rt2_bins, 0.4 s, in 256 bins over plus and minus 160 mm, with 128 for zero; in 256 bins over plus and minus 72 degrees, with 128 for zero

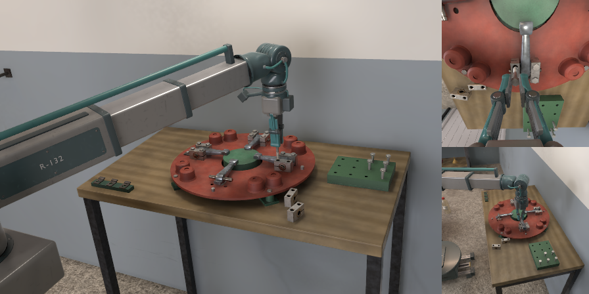R 737 -367 944, 0 0 -100, 100 0 0, 12. Camera -374 -805 1468, 80 44 -41, 44 -89 -9

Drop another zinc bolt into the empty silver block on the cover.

0 128 128 117 128 128 128 255
